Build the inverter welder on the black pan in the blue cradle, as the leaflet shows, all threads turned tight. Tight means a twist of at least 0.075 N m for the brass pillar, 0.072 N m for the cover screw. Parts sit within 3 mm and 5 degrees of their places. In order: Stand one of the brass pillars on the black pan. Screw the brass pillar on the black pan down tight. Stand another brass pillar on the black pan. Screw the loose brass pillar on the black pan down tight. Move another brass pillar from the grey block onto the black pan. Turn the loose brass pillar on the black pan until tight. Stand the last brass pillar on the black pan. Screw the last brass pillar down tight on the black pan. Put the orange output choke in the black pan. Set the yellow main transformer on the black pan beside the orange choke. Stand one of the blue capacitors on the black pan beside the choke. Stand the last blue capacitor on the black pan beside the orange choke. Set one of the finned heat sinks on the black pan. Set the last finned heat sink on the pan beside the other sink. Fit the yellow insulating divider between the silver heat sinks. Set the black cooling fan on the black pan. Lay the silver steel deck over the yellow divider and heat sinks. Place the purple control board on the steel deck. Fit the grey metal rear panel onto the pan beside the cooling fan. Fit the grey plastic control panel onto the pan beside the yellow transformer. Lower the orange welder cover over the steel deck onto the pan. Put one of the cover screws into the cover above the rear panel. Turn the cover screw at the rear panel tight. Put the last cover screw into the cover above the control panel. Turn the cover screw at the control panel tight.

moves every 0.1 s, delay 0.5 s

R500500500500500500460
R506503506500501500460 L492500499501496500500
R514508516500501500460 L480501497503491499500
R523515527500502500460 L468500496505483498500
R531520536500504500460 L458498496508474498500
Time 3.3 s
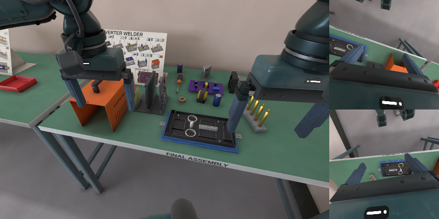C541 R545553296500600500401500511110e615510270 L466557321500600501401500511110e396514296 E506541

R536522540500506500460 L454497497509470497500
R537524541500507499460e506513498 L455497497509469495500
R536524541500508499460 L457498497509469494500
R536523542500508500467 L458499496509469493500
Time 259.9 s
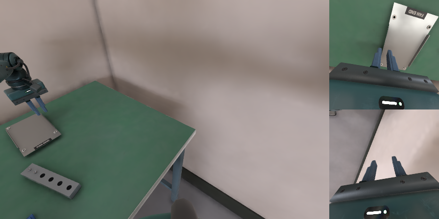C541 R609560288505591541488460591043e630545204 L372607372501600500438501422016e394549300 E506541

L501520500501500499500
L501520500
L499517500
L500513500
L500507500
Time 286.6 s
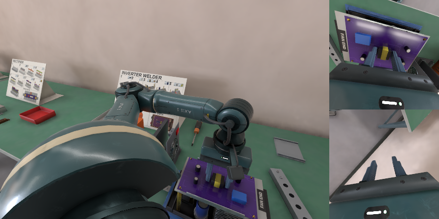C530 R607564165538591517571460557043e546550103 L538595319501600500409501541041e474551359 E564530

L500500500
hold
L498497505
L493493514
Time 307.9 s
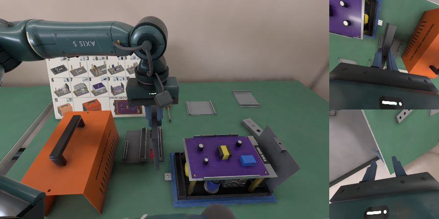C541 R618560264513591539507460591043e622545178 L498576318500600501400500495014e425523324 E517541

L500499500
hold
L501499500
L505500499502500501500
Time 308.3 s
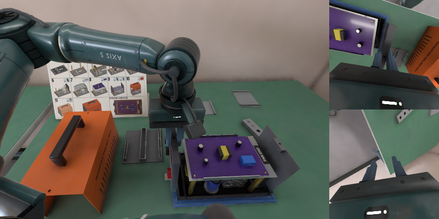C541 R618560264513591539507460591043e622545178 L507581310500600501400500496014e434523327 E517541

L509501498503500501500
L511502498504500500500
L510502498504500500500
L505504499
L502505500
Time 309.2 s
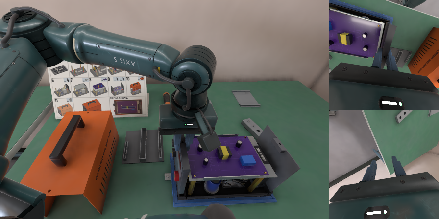C541 R618560264513591539507460591043e622545178 L512582308499600506400500496014e441522327 E517541

L500503497499500500500
L500505500498500500500
L499507502496500500500
L499507504495500500500
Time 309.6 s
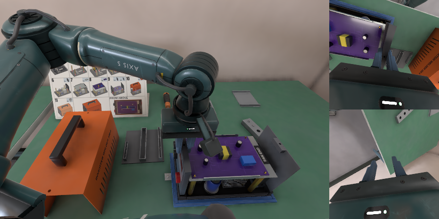C541 R618560264513591539507460591043e622545178 L512584308499600506400500496014e441523328 E517541

L499507504496500500500
L500506504497499500500
L500503503
hold
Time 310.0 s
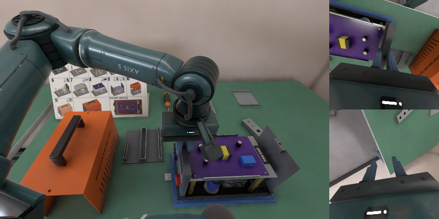C541 R618560264513591539507460591043e622545178 L512586307500600506400500496014e441525328 E517541

hold
L499502501500500500510
L499502501500500500508
L500501500
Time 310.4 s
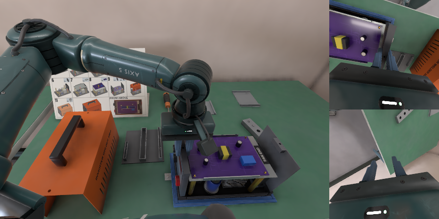C541 R618560264513591539507460591043e622545178 L512589309500600500400500496014e440527328 E517541

hold
L500494500
L500484500
L500476500
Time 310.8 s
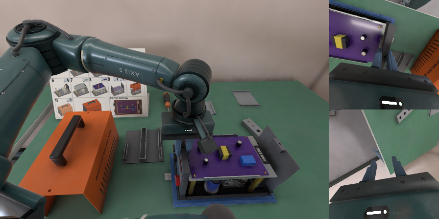C541 R618560264513591539507460591043e622545178 L512589309500600501400500496023e440528328 E517541

L501475500
L501481500e500487497
L500491500
L500498500
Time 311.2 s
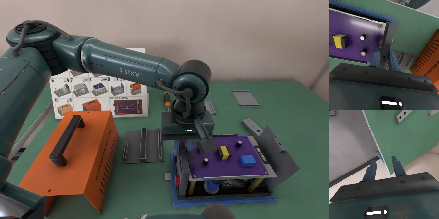C541 R618560264513591539507460591043e622545178 L512587309500600500400500496022e439526328 E517541

hold
hold
hold
L487495501500500500518
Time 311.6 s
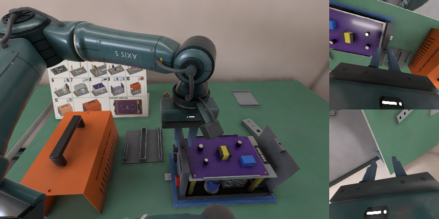C541 R618560264513591539507460591043e622545178 L512578309500600501400500496022e439521327 E517541

L473489503
L458486505
L448487506
L444488507
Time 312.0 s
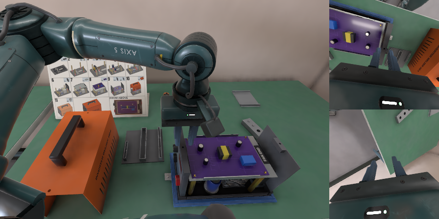C541 R618559265513591539507460591043e622545178 L512578309500600501400500496022e439521327 E517541

L443488507e442505473
L442490507499501501500e443507467
L442492507
L441494506
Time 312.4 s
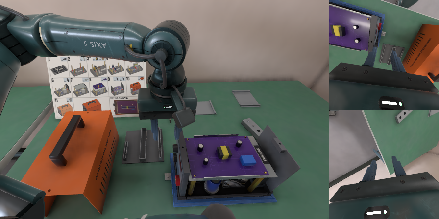C541 R618560264513591539507460591043e622545178 L495573312500600501400500496040e421521323 E517541

L440497504
L441502502
L445505501500501500500
L457506500
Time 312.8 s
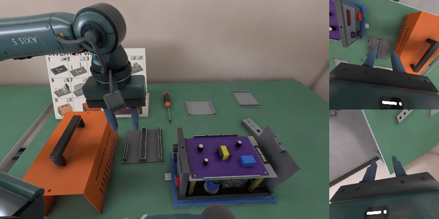C541 R618559264513591539507460591043e622545178 L470568315500600500400500497040e396525309 E517541

L470505499
L485503500
L495501500
hold
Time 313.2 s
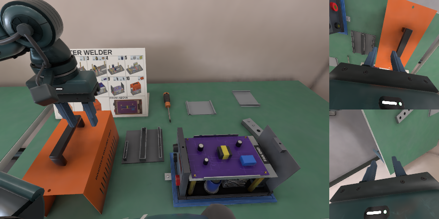C541 R618559265513591539507460591043e622545178 L448568316500600500400500497040e382532294 E517541

hold
L500507500500499501500
L499515500
L499519499
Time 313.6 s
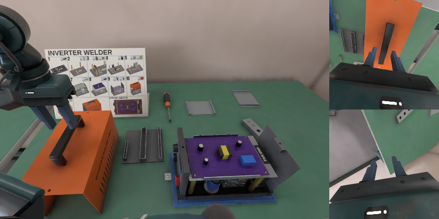C541 R618559264513591539507460591043e622545178 L437570316500600500400500498040e374538281 E517541

L499519499
L500517500
L500513500
L500507500
hold
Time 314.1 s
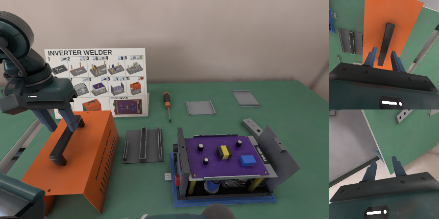C541 R618559264513591539507460591043e622545178 L437574316499600500400499497040e374539279 E517541

hold
L500499500500499500460
hold
hold
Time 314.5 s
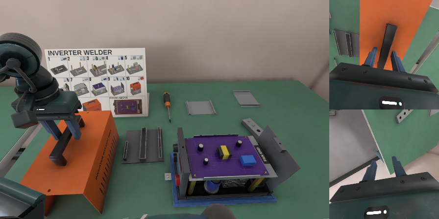C541 R618559264513591539507460591043e622545178 L436581316499600500400499497040e373539278 E517541

hold
hold
L500500500500500500500
hold
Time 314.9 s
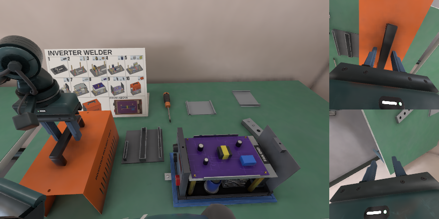C541 R618559264513591539507460591043e622545178 L436581316499600500400499496033e373539278 E517541

hold
L500493500
L500487500
L500484501
L501483500
L501488500
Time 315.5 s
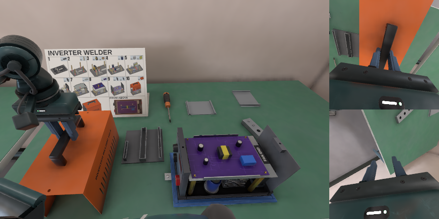C541 R618559264513591539507460591043e622545178 L436581316499600500400499496022e373539278 E517541

hold
L500498500
hold
L502496500
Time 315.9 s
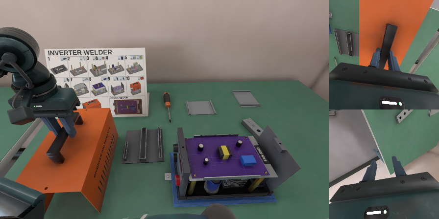C541 R618559264513591539507460591043e623545178 L436576316499600500400499496022e374539279 E517541

L511491498
L522483496
L534473494e516482533
L541465493e525474541
L543459495e530469541
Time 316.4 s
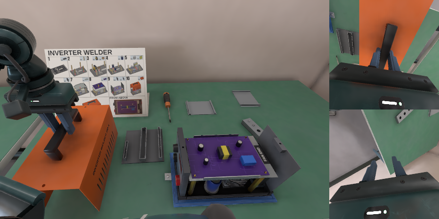C541 R618559264513591539507460591043e623545178 L437574316499600500400499496022e374538280 E517541

L542458496e535467537
L541457497501496500500e538466532
L542457498501491500500e540465527
L544460499501485500500e542464521
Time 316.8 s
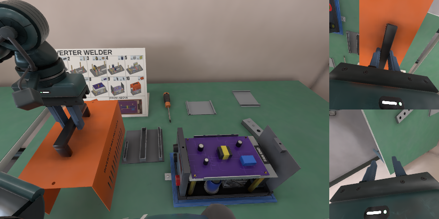C541 R618559264513591539507460591043e623545178 L450564313499600500400499496022e382531294 E517541

L546463500501480500500e544464516
L549467501501475499500e546465511
L551470501501472499500e547467506
L554476500501469499500e549469502
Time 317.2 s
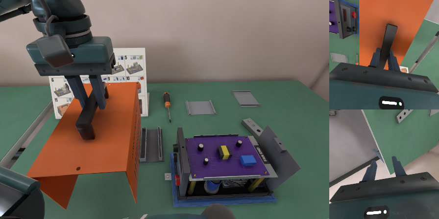C541 R618559264513591539507460591043e623545178 L469546312499600500401499489022e398516308 E517541

L555482500501467500500e550472499
L557488500501466500500e551476496
L557494500500467499500e551481493
L557500500500466499500e551485492
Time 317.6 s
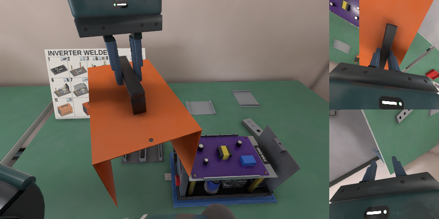C541 R618559264513591539507460591043e623545178 L490532312499600500411499454022e419501313 E517541

L556505500501466499500e551490491
L554511499501467499500e549495490
L548515499500470499500e545500490
L533515500500479500500e532503493
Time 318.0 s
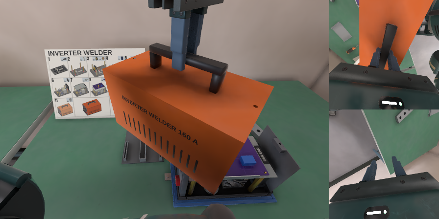C541 R618560264513591539507460591043e622545178 L515527311500600500446500416022e442490311 E517541

L518512501500489500500e517504497
L506506501
L501501500500499500500
L499498500
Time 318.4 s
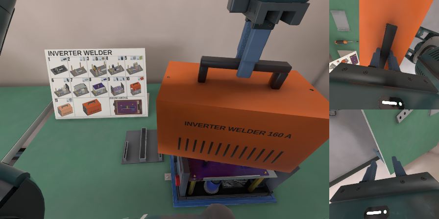C541 R618560264513591539507460591043e622545178 L538532310501600500493500400022e463488307 E517541

hold
hold
hold
hold
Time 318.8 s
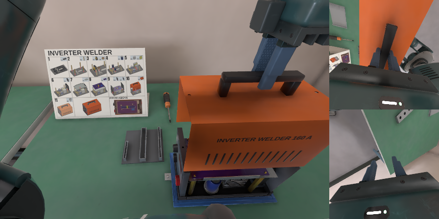C541 R618559264513591539507460591043e622545178 L543536310500600500503500400022e468489306 E517541

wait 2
L503501498500500499500
L507505497
L506508498
L502509499
L499509500
L499509500
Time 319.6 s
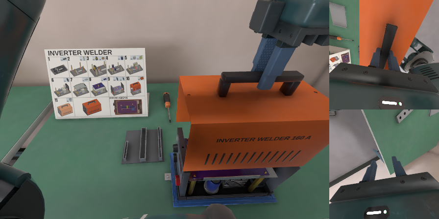C541 R618559264513591539507460591043e622545178 L544537310501600500504500400022e468489306 E517541

L500515499500500501500
L500522499
L500526500500500501500
L500527500500500501500
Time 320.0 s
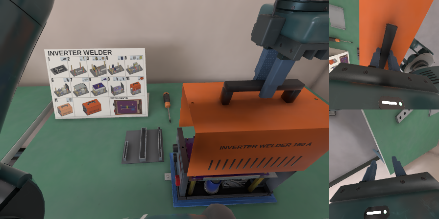C541 R618559264513591539507460591043e622545178 L545542310501600500503500400022e469491307 E517541

L500528499
L500528499500500502500e505508504
L500527500e506508504
L500526500e505509504
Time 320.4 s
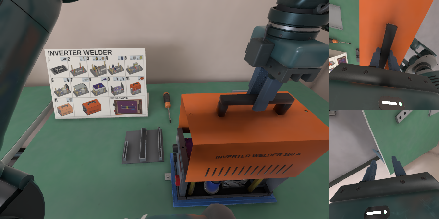C541 R618559264513591539507460591043e622545178 L545551310500600500503500400022e470494310 E517541

L499522499499500501500e504509504
L499516499e504507503
L500509500e503503501
L500506500
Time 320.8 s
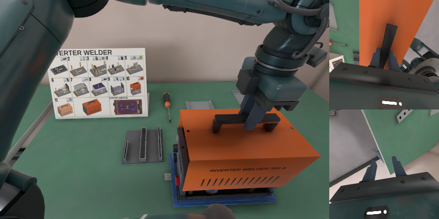C541 R618560264513591539507460591043e622545178 L546565310498600500504501400022e472498312 E517541

L500505499
L499505499
L498501500
L495499500
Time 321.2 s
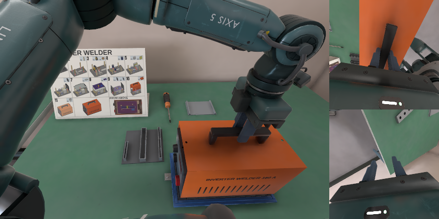C541 R618560264513591539507460591043e622545178 L545573310498600500504500400022e474501314 E517541

L495499500500500500500
L496500500
L497501500500500499500
L499502499500500498500
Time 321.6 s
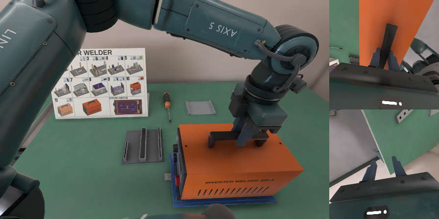C541 R618560264513591539507460591043e622545178 L545576310498600500503500400022e473502314 E517541

L499501499
hold
hold
L500503499500500499510
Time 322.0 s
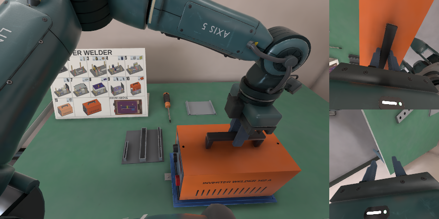C541 R618560264513591539507460591043e622545178 L544577310500600500503500400022e471502315 E517541

L500503500500500499508
hold
hold
L500498500
L500492500
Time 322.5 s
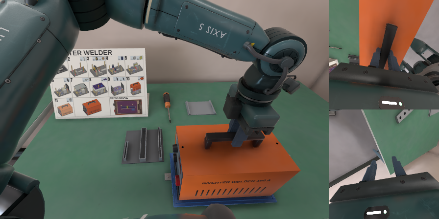C541 R618560264513591539507460591043e622545178 L543577310501600500503500400022e471502315 E517541

L500485500
L500480500
L500478500
L500480500
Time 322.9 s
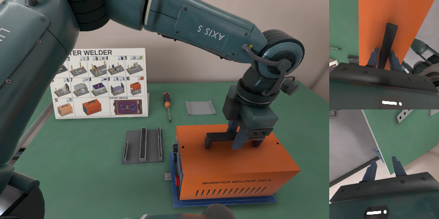C541 R618560264513591539507460591043e622545178 L543577310501600500503500400030e470502315 E517541

L500484500
L500491500
hold
hold
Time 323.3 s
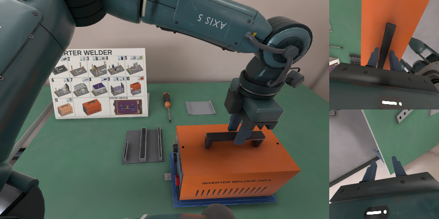C541 R618560264513591539507460591043e622545178 L543570310501600500503500400030e469499314 E517541

hold
hold
L501501500
hold
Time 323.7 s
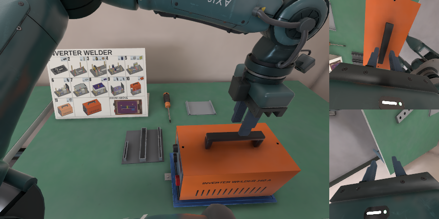C541 R618560264513591539507460591043e622545178 L543565310501600500503500400030e468498313 E517541

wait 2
R497505511499501501477 L488496502500499500500
R494512524499503502500 L474493504500498500500
R489518537498504502500 L459490506500496500500
R487522545496506503500 L450488507500493500500e451488499
R486524548496508505500 L445488508499490501500e446489496
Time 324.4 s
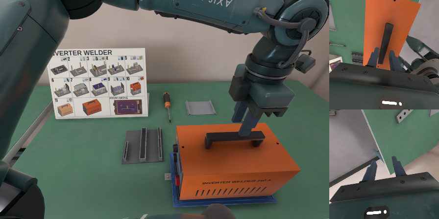C541 R618560264513591539507460591043e622545178 L544565310501600500503500400030e469498313 E517541

R486524548496509505500 L444490507499488501500
R487524548495510505500 L444492507500487501500
R486524549494510506500 L444493508500486501500
R486524549494511506500 L443495509499485501500
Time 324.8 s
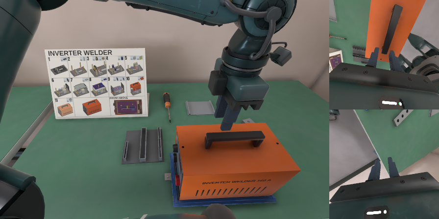C541 R614567279512593535514464592020e629539192 L527561312502600501509501400030e452494314 E517541

R486524549494511505500e492497560 L443495510499485501500e446508482
R486524548494511504500e487497559 L443496511500485501500
R486524549494512504500 L444496511500486501500
R486524549494511504500 L444496511500487501500
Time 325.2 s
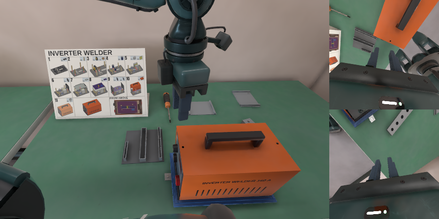C541 R609578300508596525530473592020e633536218 L503557316501600501528500404030e428493311 E517541

R486524549494511504500 L443496512500488501500
R486524548494510503500 L443495512500489501500
R486523548495509503500 L444495511500491501500e466529476
R487522546496508502500 L448496510499493501500
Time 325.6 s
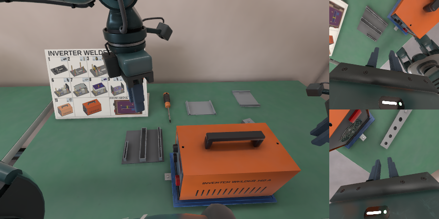C541 R603589321505599514547485587020e628535244 L478555321501600501549500413030e405499303 E517541

R489520542497507502500 L452496509499494501500
R491517535497505501500 L459497508500496501500
R493512526498503501500 L469497506
R496506515500502500500 L482498503
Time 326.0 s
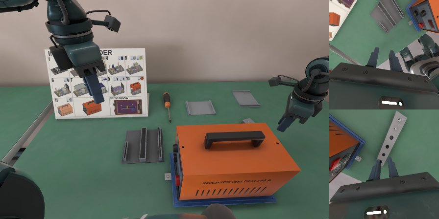C541 R597599343501600504560496580020e614540268 L454553326501600501562500422030e387512293 E517541

L493499501
R501500501
R501500501
hold
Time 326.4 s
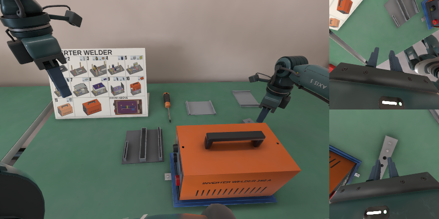C541 R592607358499600499566502575020e594545284 L436552329501600500567500426030e379523287 E517541

hold
hold
hold
hold
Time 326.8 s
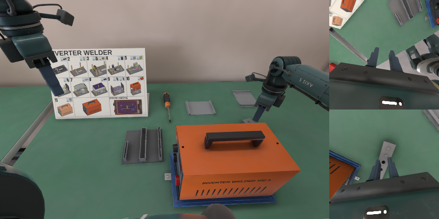C541 R592607359500600499567501574020e591545285 L434552329500600500567500426030e379524287 E517541

R501499500
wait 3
R502511501
R503521501
R502524501
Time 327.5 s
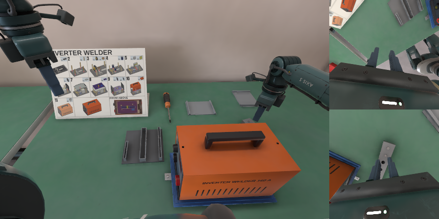C541 R592607359500600499567501574020e591545285 L434552329500600500567500426030e379524287 E517541

R501520500
R501515500
R500511500
R500506500
hold
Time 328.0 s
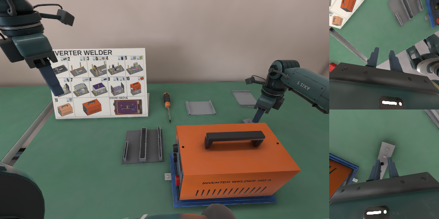C541 R593613360500600499567501574020e589549286 L434552329500600500567500426030e379524287 E517541

hold
R500502500500500500480
hold
hold
